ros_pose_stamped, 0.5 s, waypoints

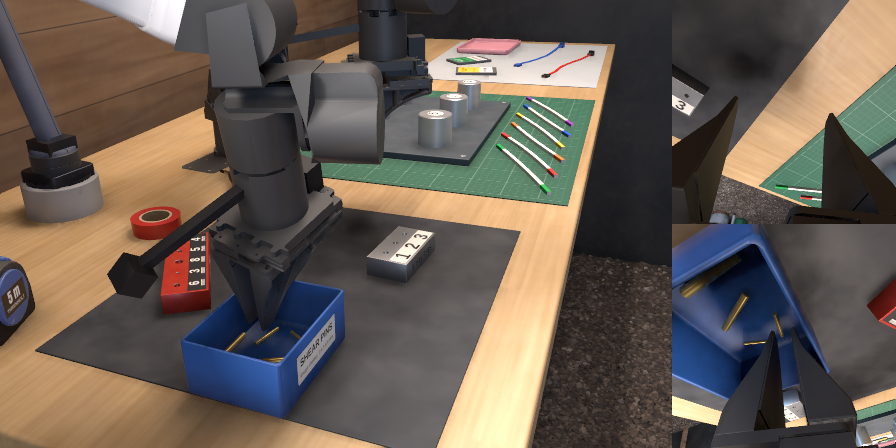R 437 -144 884, -9 28 -96, -99 12 12, 14. L 364 158 960, 3 0 -100, -51 86 -1, 75. Camera 751 -533 1190, -47 78 -41, 87 50 -3
right_pose: {position: {x: 0.4367, y: -0.1441, z: 0.8841}, orientation: {x: -0.651, y: 0.745, z: 0.136, w: 0.060}}
right_gripper: {position: 0.0136}
left_pose: {position: {x: 0.3644, y: 0.1577, z: 0.9601}, orientation: {x: -0.264, y: 0.965, z: -0.003, w: 0.013}}
left_gripper: {position: 0.0750}

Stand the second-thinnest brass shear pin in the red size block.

right_pose: {position: {x: 0.4378, y: -0.1451, z: 0.8737}, orientation: {x: -0.651, y: 0.745, z: 0.132, w: 0.060}}
right_gripper: {position: 0.0137}
left_pose: {position: {x: 0.3645, y: 0.1575, z: 0.9601}, orientation: {x: -0.264, y: 0.964, z: -0.003, w: 0.013}}
